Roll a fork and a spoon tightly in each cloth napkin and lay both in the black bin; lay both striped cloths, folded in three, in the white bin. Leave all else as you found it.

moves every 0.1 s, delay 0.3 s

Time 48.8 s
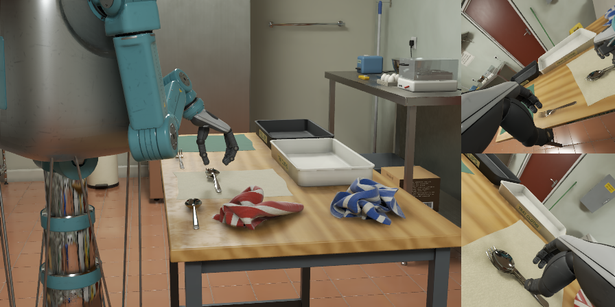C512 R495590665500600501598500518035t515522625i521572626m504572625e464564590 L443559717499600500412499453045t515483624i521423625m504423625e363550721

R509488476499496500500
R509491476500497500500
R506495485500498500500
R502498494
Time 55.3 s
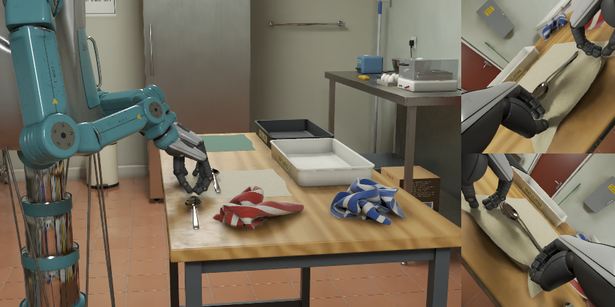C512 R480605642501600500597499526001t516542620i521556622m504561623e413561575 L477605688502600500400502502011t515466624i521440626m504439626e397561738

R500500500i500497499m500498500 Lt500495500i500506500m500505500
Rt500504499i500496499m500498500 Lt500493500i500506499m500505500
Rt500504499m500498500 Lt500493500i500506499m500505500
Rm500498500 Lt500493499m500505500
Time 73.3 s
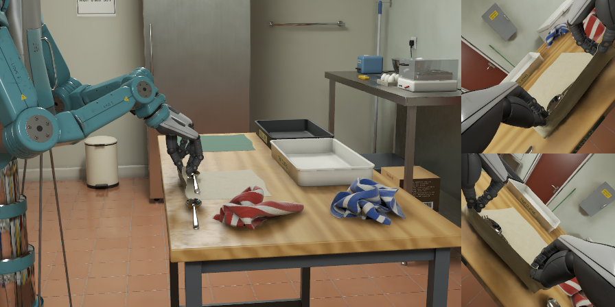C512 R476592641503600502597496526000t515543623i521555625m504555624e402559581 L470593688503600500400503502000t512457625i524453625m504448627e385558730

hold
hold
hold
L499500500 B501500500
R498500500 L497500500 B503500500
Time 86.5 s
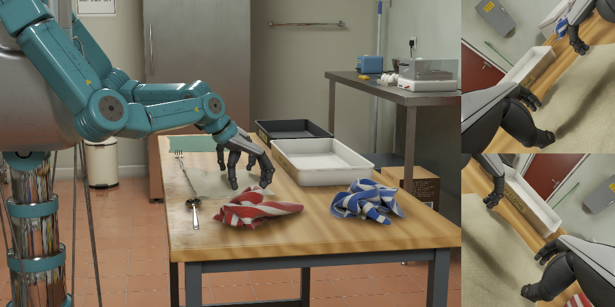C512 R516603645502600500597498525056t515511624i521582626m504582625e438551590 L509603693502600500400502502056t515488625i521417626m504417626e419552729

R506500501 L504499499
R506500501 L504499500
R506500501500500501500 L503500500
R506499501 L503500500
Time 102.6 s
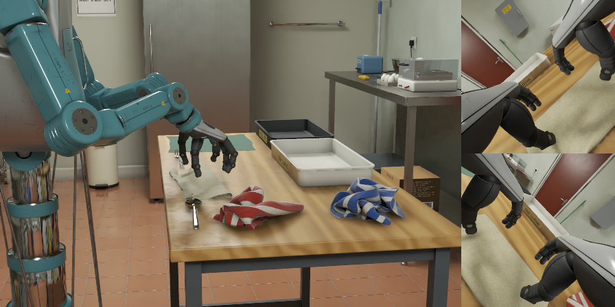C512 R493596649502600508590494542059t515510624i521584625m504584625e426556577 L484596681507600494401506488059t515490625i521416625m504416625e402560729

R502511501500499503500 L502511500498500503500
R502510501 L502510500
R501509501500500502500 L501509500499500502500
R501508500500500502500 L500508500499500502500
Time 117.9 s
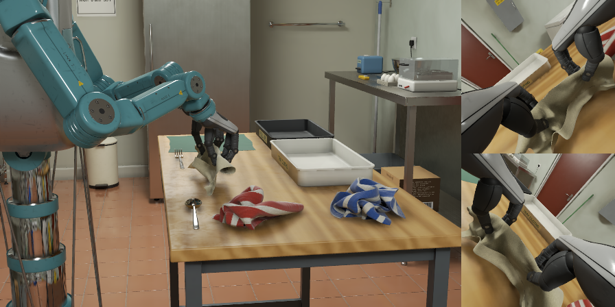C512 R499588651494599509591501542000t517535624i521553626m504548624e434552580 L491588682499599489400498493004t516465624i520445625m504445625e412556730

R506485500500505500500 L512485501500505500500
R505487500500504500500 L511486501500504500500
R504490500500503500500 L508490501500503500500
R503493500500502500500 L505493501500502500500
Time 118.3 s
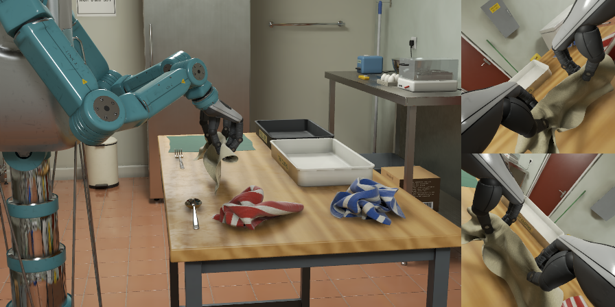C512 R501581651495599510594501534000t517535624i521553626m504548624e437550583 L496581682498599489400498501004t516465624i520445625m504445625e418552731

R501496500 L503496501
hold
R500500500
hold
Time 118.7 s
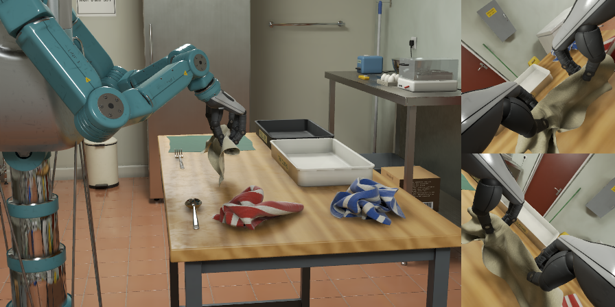C512 R503577651495599510596501530000t517535624i521553626m504548624e438550584 L499577683498599490400498505004t516465624i520445625m504445625e421551731

hold
hold
hold
hold
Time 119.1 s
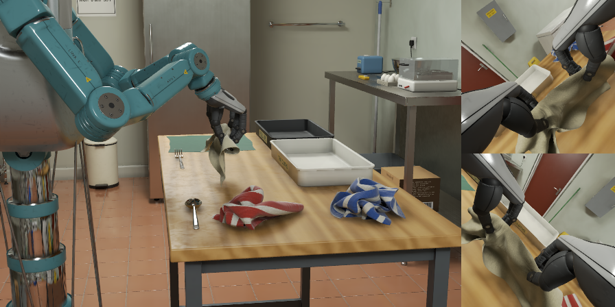C512 R503577651495599510596501529000t517535624i521553626m504548624e438550584 L499577683498599490400498505004t516465624i520445625m504445625e421551731

hold
R506504501 L506504501
R513509501500500499500 L513509501500501499500e506496500
R516511502 L516511502
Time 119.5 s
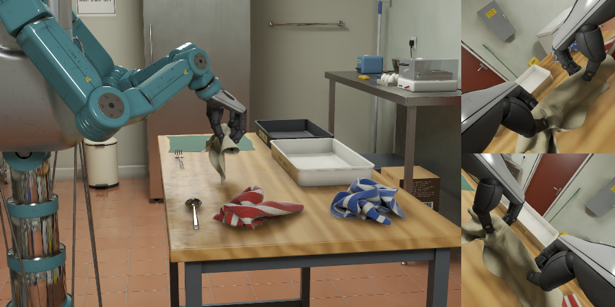C512 R503577651496599510596501530000t517535624i521553626m504548624e438550584 L499577683498599490400498505004t516465624i520445625m504445625e421551731

R516510502 L516511502500500499500
R515510502501500499500 L515510502
R513510502 L514510502
R507511501 L508511501
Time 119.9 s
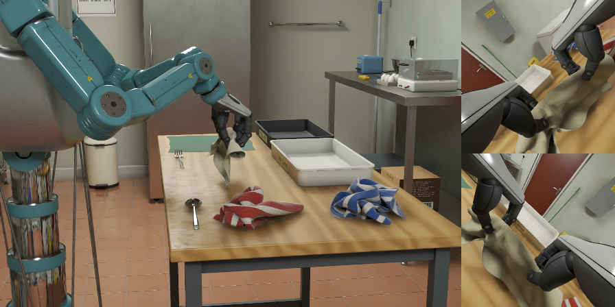C512 R508580652496599510596501529000t517535624i521553626m504548624e440549586 L504581683498599490400499506004t516465624i520445624m504445625e423549731

R501513501499500500500 L501512500500500500500
R496514500499500501500 L496513500500500501500
R495513500 L495513499500500501500
R495513499500500502500 L495513499500500502500
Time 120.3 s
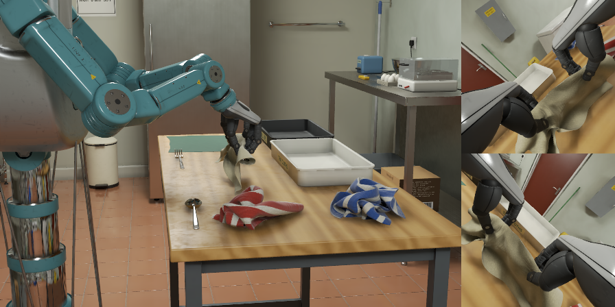C512 R513585652497599510596500529000t517535624i521553626m504548624e441549588 L509585684498599490400499506004t516465624i520445624m504445625e424549729

R494513499 L494512499
R493512499499500502500 L493511499500500501500
R492511499 L492511499500500502500
R491510499 L492511499
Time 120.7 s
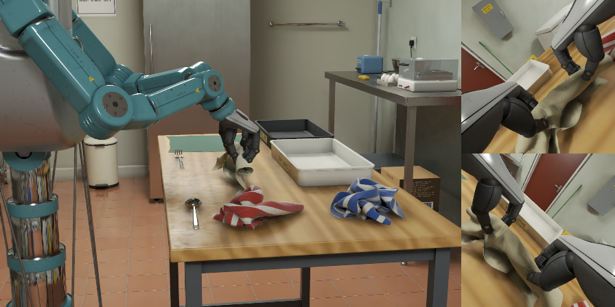C512 R511591652495599510596502529000t517535624i521553626m504548624e439550588 L507591683496599490400497506004t516465624i520445624m504445625e422550729

R491510499500499502500 L491511499500500502500
R490509499 L490509499
R490508499499500502500 L490508499500500502500
R488508499 L489507498
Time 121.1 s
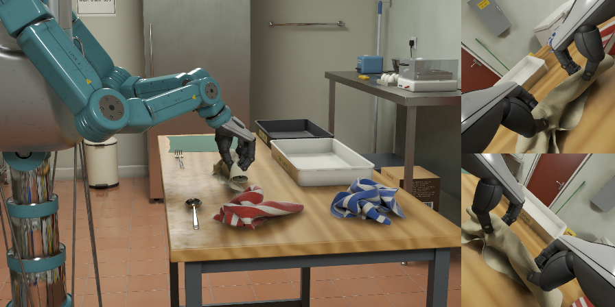C512 R507596652493599509596504529000t517535624i521553626m504548624e436552588 L503596683494599490400495506004t516465624i520445624m504445625e420552728

R488507498499500501500 L488506498500500502500
R488506498500500502500 L487506498
R487505498 L488505499500500502500
R487505498499500502500 L488504498
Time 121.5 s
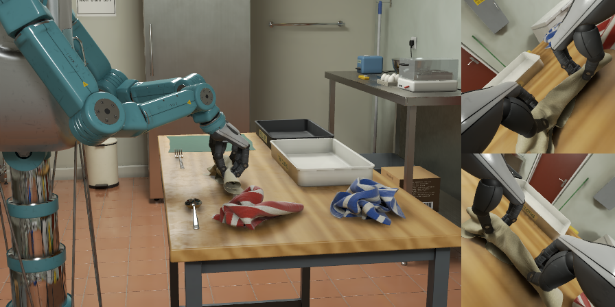C512 R503599651490599508596507529000t517535624i521553626m504548624e433553587 L499599682492599490400493506004t516465624i520445624m504445625e417554729

R487504498 L487504498501500502500
R487503499499499501500 L487503498
R487502498500499501500 L487502498500500502500
R486502498500500502500 L486502498
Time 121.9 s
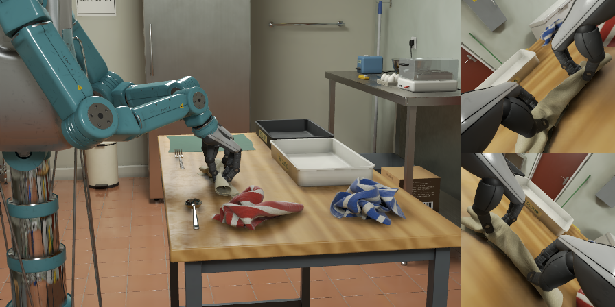C512 R497601650488599507595510529000t517535624i521553626m504548624e430555585 L493601682490599490401490506004t516465624i520445624m504445625e413555730

R486502498499500502500 L486501498500500502500
R486501499499500502500e496501494 L486501499
R487501499499500503500 L488501499500500502500
R494501499498500507500 L494501499500500507500
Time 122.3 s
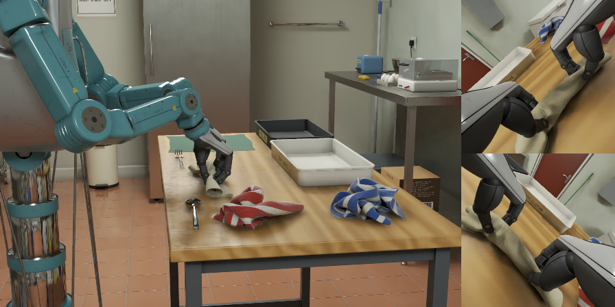C512 R491602650486599507595512529000t517535624i521553626m504548624e427556583 L487602681487599490401488506004t516465624i520445624m504445625e410557730

R500502500497499511500 L500502499501500512500
R503501501496499513500 L503502500501500514500
R503501501495500514500 L503502500501500515500
R503501501495500513500t499512496i499490496m500496499 L502503500501500515500
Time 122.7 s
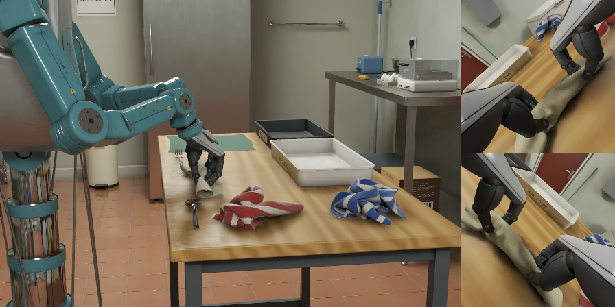C512 R487603649479598505594519528000t517535624i521553626m504548624e429555584 L483602681480598490402481506004t516465624i520446624m504445625e411556729

R503501501496500513500t499511497i499491497m500497499 L502503500500500515500
R503501501496500514500t499509497i499492497 L502503500500499514500
R502502501496500514500t499507498i500494498m501498499 L502503500501499514500
R502502500495500513500 L502504500501500515500
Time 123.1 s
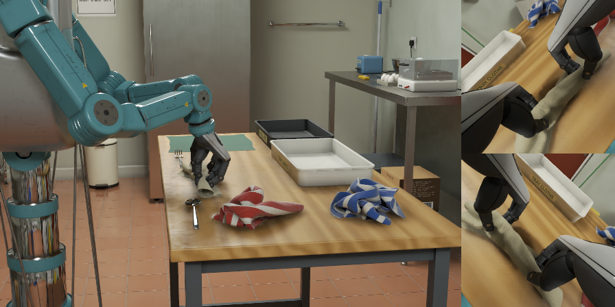C512 R487603649460592499588539527000t517535624i521553626m504548625e436552591 L484603681460591492408461505004t516465624i520446624m504445625e420552725

R502501500496500512500 L502504500501500514500
R502500500498500508500 L501503500501500508500
Rt499508498m500497499 L499502500501500503500
Rt499510497i499493497
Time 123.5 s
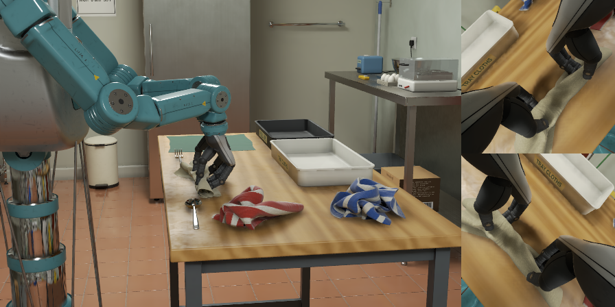C512 R488603649442582493578557524001t517534624i521552626m505548625e443546598 L484603681442581492419442505004t515465624i520446624m504445625e429547719

Rt499508498i499494498
Rt499510497i499493497
Rt499511497i499492497 Lm500506498
R501500501500500498500t499509498i499494498m500499499 L501501501501500498500t501490497i500503499m500504498
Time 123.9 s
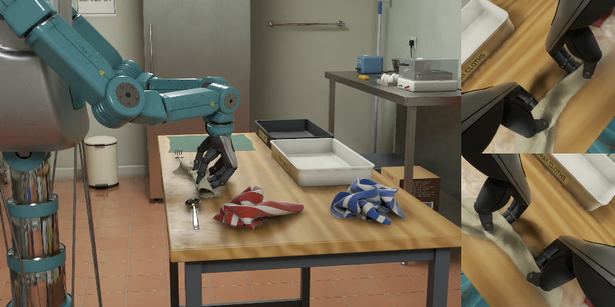C512 R488603649438579493576561523001t517534624i521552626m505548625e444546599 L484603680438578492422438505004t515465624i520446624m504445625e430546718

R502499501500500495500t498507499i500498499m500503499 L502500501501500495500t500494499i500499500m500500499
R502499500501500493500t498499500i500508500m500511500 L503499501501500494500t500504500i501491501m500492500
R502499500502500493500t498500500m500508500 L503499501500500493500t499500500i501495501m500496500
R503499500502500493500t498497500i500506499m500510500 L503499501500500493500t500506500i501491501m500491500
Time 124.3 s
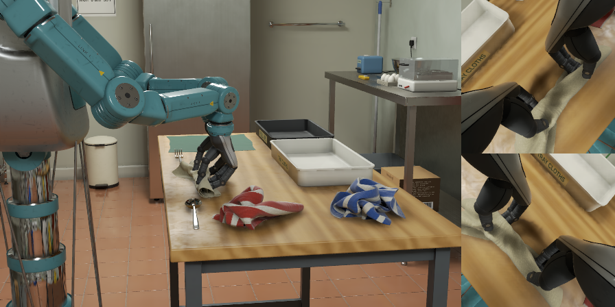C512 R488603650441581494578559524001t517535625i521553626m504549625e444546599 L485603681440580492420440505004t515465624i520446624m504445625e429546719

R503499500502500493500t500498500m500504500 L503499500500500493500t500502500i500498500m500498500
R503498500502500493500t500495500i500504500m500506500 L503498500500500494500t500507500i500494500m500493500
R503498500502500493500t500498500i500502500m500502500 L503498501500500494500t500501500i500499500m500499500e496502508
R503499500502500493500t500494500i500505500m500506500 L503498501500500494500t500506500i500494500m500494500
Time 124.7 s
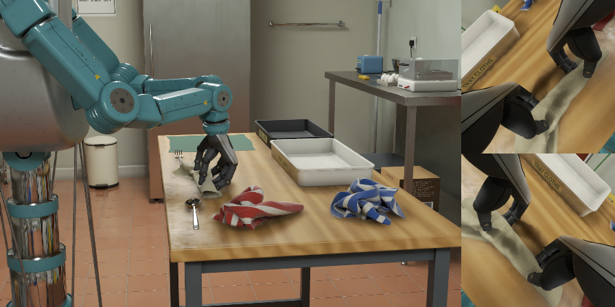C512 R490603650450586496583549525012t515534624i521561625m504560625e441549595 L486603681448585492414448505017t515469624i521437625m504437625e426548721

R502499500502500493500t500498500i500502500m500502500 L503499500500500494500t500501500i500499500m500499500
R502499500502500493500t500494500i500505500m500506500 L503499500500500494500t500506500i500494500m500494500
R503498500503500493500t500499500i500502500m500502500 L503498500499500494500t500501500i500499500m500499500
R503499500503500493500t500494500i500506500m500506500 L503498501499500493500t500506500i500494500m500494500
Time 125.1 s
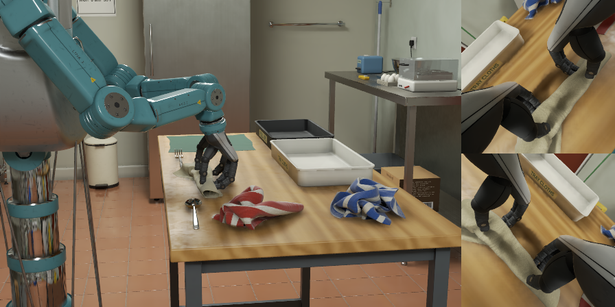C512 R491603650459591498588540526021t515529624i521565625m504565625e438551592 L488602681456589492410456505026t515474624i521432625m504433625e425550724

R503499501502500493500t500492500i500508500m500507500 L503498501500500493500t500506500i500495500m500495500
R504499501501500495500 L504499501500500495500
R506500500501500497500t500499500i500500501m500500501 L506500501
R508500500501500498500t500498500i500501500m500502500 L508500501500500499500
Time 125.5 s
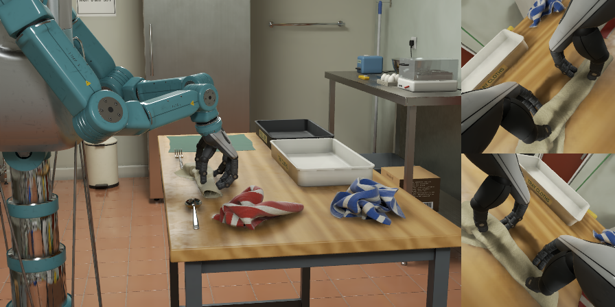C512 R493602650469595502592529528033t515523624i521571625m504571625e436552589 L489601681465593492406465505036t515479624i521427625m504427625e422551726

R509500501501500498500 L509499501500500498500
R508500501501500497500m500502500 L509499501
R508500501501500497500 L509499501500500498500m500499500
R508500501501500498500 L509499501
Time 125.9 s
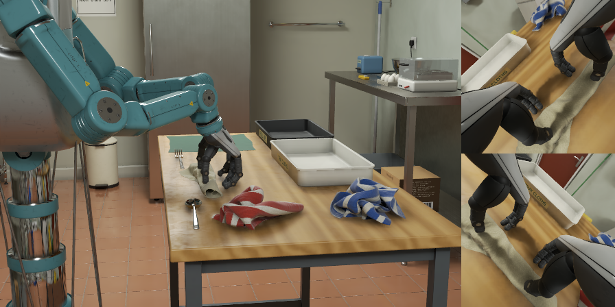C512 R496602650473596503593526528039t515520624i521574625m504575625e436552589 L492601682468594492405468505041t515481624i521425625m504426625e423551725

R509500502501500498500t500499500i500501500 L508499502500500498500
R509500502501500497500 L508499502
R508499501 L508499501500500498500
R508500501500500498500 L509499500
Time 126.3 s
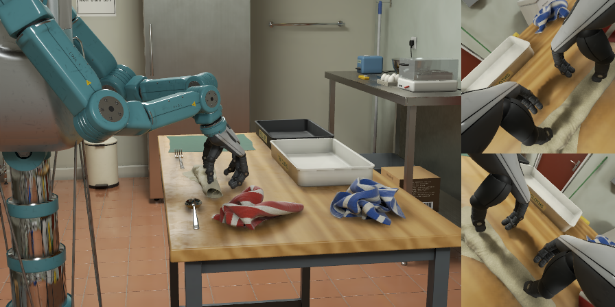C512 R500602651476597504593522528041t515519624i521575625m504575625e437551590 L496601682470595492405470505041t515481624i521425625m504425625e425549725

R508500501501500497500t501499500i500501500m500501500 L509499501500500498500t500501500i500498500m501499500
R505493500502500495500t501493500i500506500m500507500 L505493501499500494500t500507500i500493500m501493500
R501483499503500491500i500506500 L500484501499500489500m500493500
R497477498503500489500t500495500i500505500 L495479501499500486500
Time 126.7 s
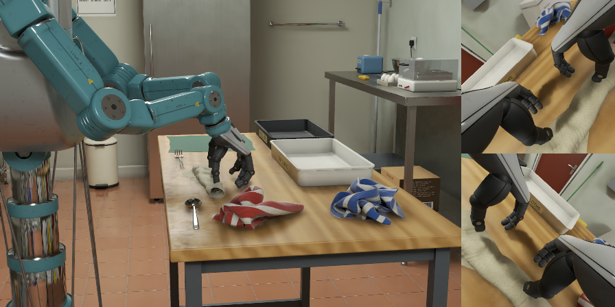C512 R503602651480598505594518529042t515518624i521576625m504575625e438551591 L500600683472596491404473505042t515482624i521425625m504424625e426548724

R493476496503500489500 L491478502500500485500
R490478494504500489500 L487480502500500485500
R487480493504500488500e483505477 L485482502499500485500
R484482492504500488500 L482484502499500485500
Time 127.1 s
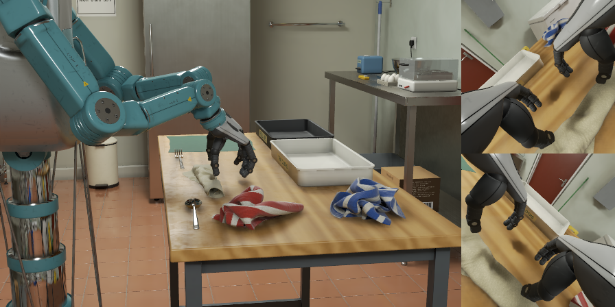C512 R503593651494599509596503529055t515512624i521582625m504582625e434553585 L499593683490599490401491506055t515488624i521418625m504418625e419552730

R482484491503500489500 L480486502499500485500
R486490493502500493500 L485491501500500489500
R494496497501500497500 L494496500
hold
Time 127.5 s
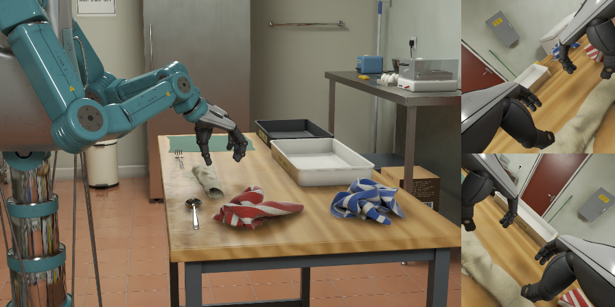C512 R497585647511598514595485529055t515512624i521582625m504582625e425555576 L493585684513599489401513506055t515488624i521418625m504417625e407556736

hold
R498502504500500501500 L497503502500500502500
R496504509499500502500 L494506504t500501500i500499500
R495507511499500503500 L495510504500500503500
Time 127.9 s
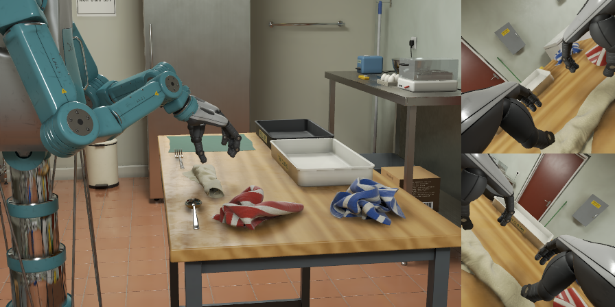C512 R496584647514598515594482528055t515512624i521582625m504582625e423556574 L492585684517598489402517506055t515488624i521418625m504417625e404557737

R496509510499500503500 L496511504500500503500
R496510509499500503500 L496512503500500503500
R496511508499500503500 L496512502500500504500m500499500
R497512507499500503500 L498513501500500504500
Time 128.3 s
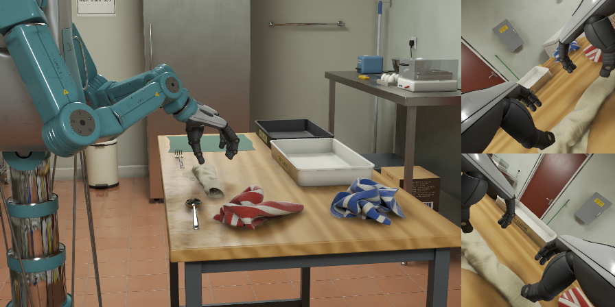C512 R494587651510598514595486528055t515512624i521582625m504582625e424557578 L489588686513599489401514506056t515489624i522418625m504417625e403557738

R498513506499500503500 L499513501500500503500
R499514505499500503500 L499513501500500503500
R499514505499500503500 L498513501500500503500t500501500i500499500
R499513504499500503500 L499512501500500503500e503499502
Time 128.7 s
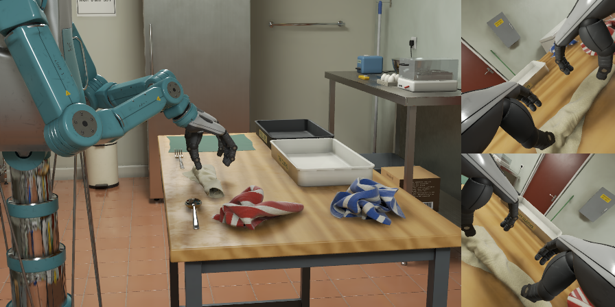C512 R493592654506599513595491529055t515512624i521582625m504582625e424557582 L488593686508599489401509506057t515489624i522418625m504417625e402557738

R499513503 L500512501500500503500
R500512502500500502500 L501511501500500503500
R500512501499500503500 L500510499500500503500
R500510501 L500509500500500503500
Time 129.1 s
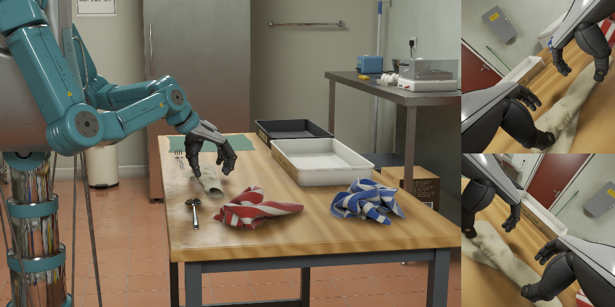C512 R492598655502599511596495529055t515512624i521582625m504582625e424558584 L488599687504599489400504506058t515490624i522417625m504417625e403557738

R500510501500500502500 L500508500
R500508500500500502500 L500507500500500501500
R501506500 L500506500500500501500t500501500i500499500m500499500
R501504500 L500504500500500501500
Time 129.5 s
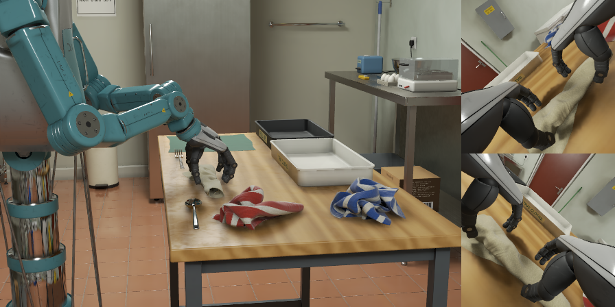C512 R492603656499599511596498529055t515512624i521582625m504582625e424558586 L488603687500599489400500506058t515490624i522417625m504417625e404557737

R500503500t500502500i500498500m500498500 L500502500500500501500t500499500i500501500m500501500
R499501500500500501500t500506500i500497500 L500501500
Rt500503500i500498500m500498500 L499500500t500497500i500503500m500503500
Rm500499500 L498500500t501496500m500501500
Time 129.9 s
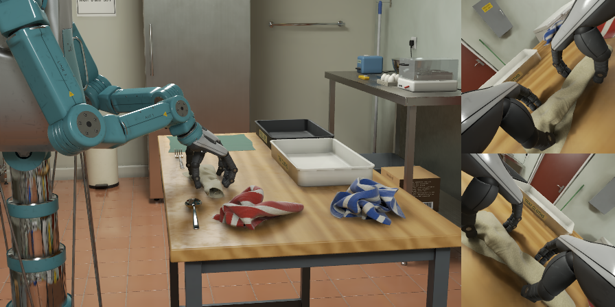C512 R492605656498599510596499529055t515512624i521582625m504582625e424558586 L487605687498599489400499506059t515490624i522416625m504416625e404557736

R499501500t500505500i500496500m500497500 L498500500t501491500i499505500m500503500
Rt500510499i500493500m500496500 L498500500t501486499i499508499m500504499
Rt500509499 L498500500t501487498i499509499m500505499
R499501499t500511498i500492499m500494499 L498500500t500489498i500508499m500506499
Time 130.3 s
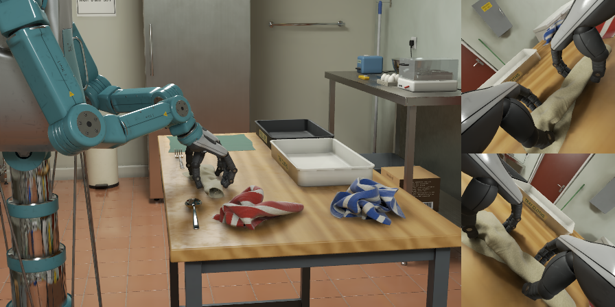C512 R492605656497599510596500529049t515516625i521579625m504581625e424558586 L487605687498599489400499506051t515485624i521420625m504419625e404557737

Rt501510498i500492499m500493499 Lt500493499i500507499m500506500
R499500500t501508498i500493499m500493499 L498500499
R499500500t500506499i500495499m500494499 Lt500496500i500505500m500504500
Rt500505499i500495499m500495499 L498500500m500503500
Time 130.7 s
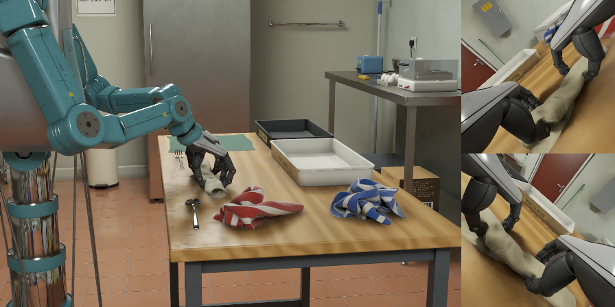C512 R492605656497599510596500529028t516529623i521569625m504574625e424558586 L486605687498599489400499506030t516472623i521429624m504426624e403557737

R499500500t500504500m500496500 L498500500t500499500m500503500
Rt500500501i500499501m500498501 L498501500
R499500500t500497501i500501501m500500501 L498501500t500499500i500502500m500502500
Rt500498501i500499501m500499501 L498500500t500498500i500503500m500502500
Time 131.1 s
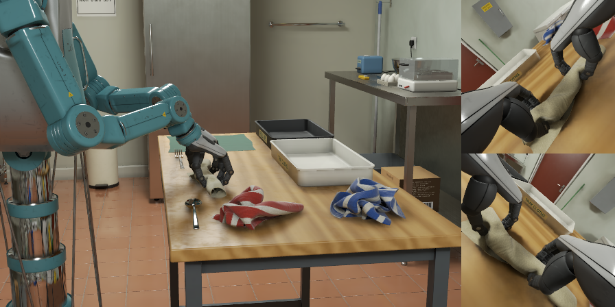C512 R491605656497599510596500529016t516534622i521564624m504568624e424558586 L485604687498599489400499506023t516469623i521433625m504430624e403558737

Ri500498500m500498500 L498500500500500501500
Rt500501500 Lt500499500
Rt500502500i500498500m500498500 Lt499501501i500501500
Lt499502501
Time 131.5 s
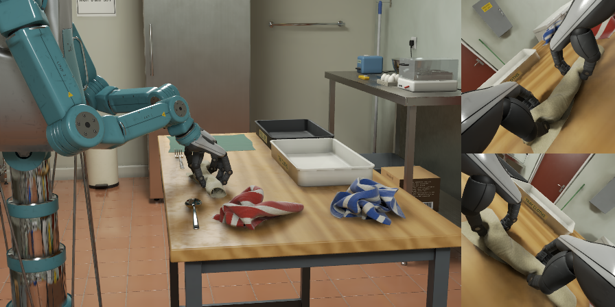C512 R491605656497599510596500529018t516532623i521564625m504566625e424558586 L485604687498599489400498506020t516469623i521434625m504432624e402558737

Rt500502500 Li501500500m500500501
Rt500503500i500497499m500498500 Lt500501500
hold
Lt500501500m500501500
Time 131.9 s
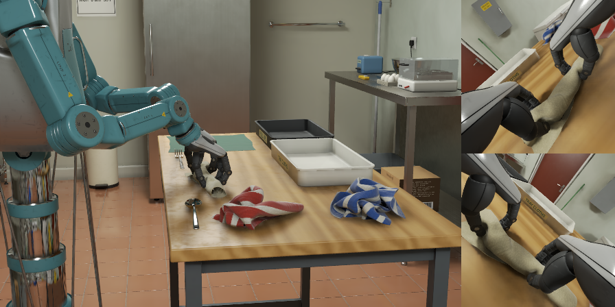C512 R491605656497599510596500529016t516533623i521563625m504565625e424558586 L485604687498599489400498506022t515471624i521434625m504432625e402558737

Rt500503499i500497499m500499499
hold
Rm500499500
hold
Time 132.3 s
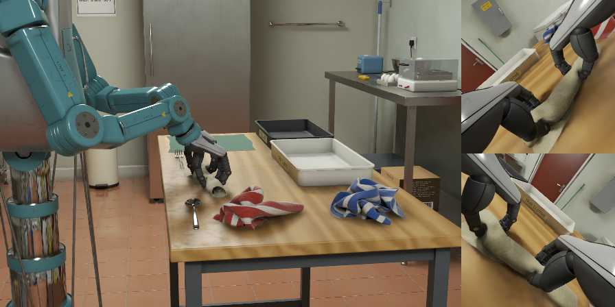C512 R491605656497599510596500529013t516534624i521562625m504563625e424558586 L485604687498599489400498506023t515472624i521434625m504433625e402558737

hold
hold
Li500499500
hold
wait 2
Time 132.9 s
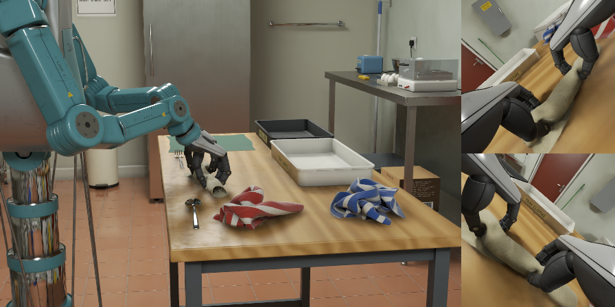C512 R491605656497599510596500529013t516534623i521562625m504562625e424558586 L485604687498599489400498506023t515472624i522434625m504433625e402558737

hold
R500498500 L500498499
R500495500 L500496499
R500494500 L501494500
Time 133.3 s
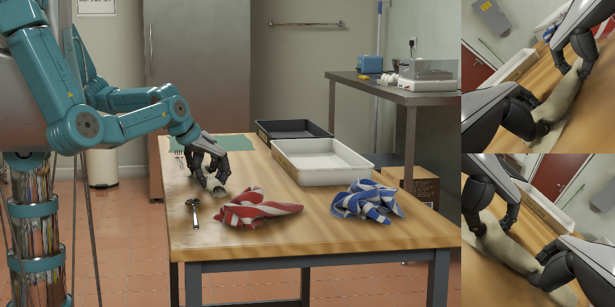C512 R491605656497599510596500529013t516534623i521562625m504562625e424558586 L484604687498599489400498506024t515472624i521433625m504433625e402558737

R500494500 L501493500
R501494500 L501493500
R501494500 L500494500t500503500i500499500m500498500
R500493500 L500495500
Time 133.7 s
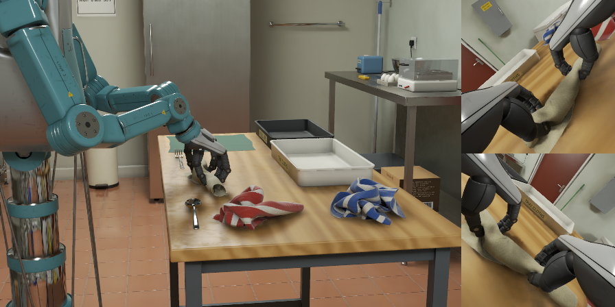C512 R491603656497599510596500529011t516535623i521561624m504562625e424558586 L485602686498599489400498506024t515472624i521433625m504433625e403557737

R500493500 L501494500
R501494500 L501494500
R501494500 L501494500
R500494500 L500494500
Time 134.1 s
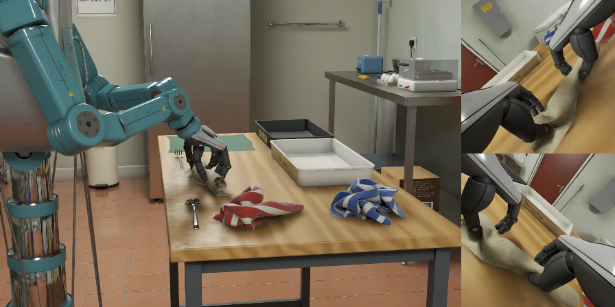C512 R491600656497599510596500529010t516536623i521561624m504562625e425558585 L485600686498599489400498506028t515475624i522432625m504431625e403557737

R500494500t500503500i499498500m500499500 L500494500
Rt500504499i499497499
Rt500505498i500496499m500498499
Rt500507498i500495499m500498499
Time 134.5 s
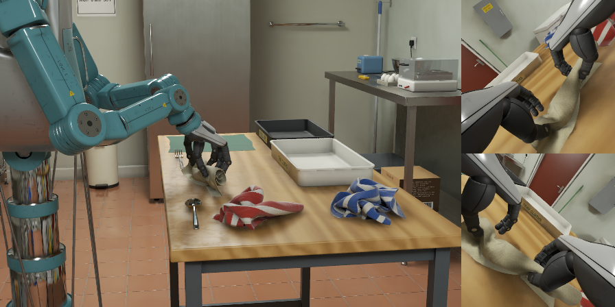C512 R491597656497599510596500529010t516536623i521561624m504562625e425558585 L485597686497599489400498506028t515475624i522432625m504431625e404557738

Rt500506498i500496499m500498499
Rt501505499i500496499m500498500
Rt501505499i500495499
Rm500498500
